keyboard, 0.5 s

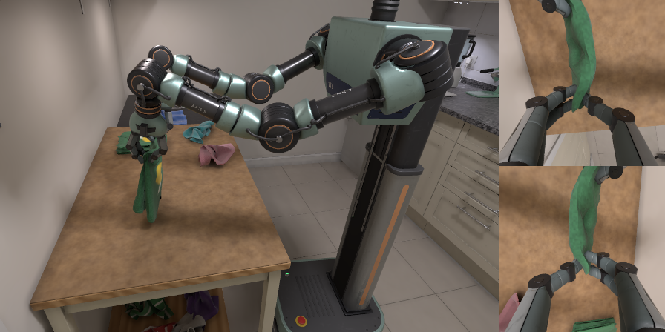R -273 395 841, -9 97 -24, -94 -16 -29, 2, tips 0 -6 144, 12 11 147, -12 15 145. L -254 394 704, -16 97 20, 99 17 -3, 2, tips 0 6 145, 12 -12 147, -12 -15 145. Base. Camera 632, 3 50 87, 100 -5 0

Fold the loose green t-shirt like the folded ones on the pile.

R> x2 L> x2 B -14 113 -10.1
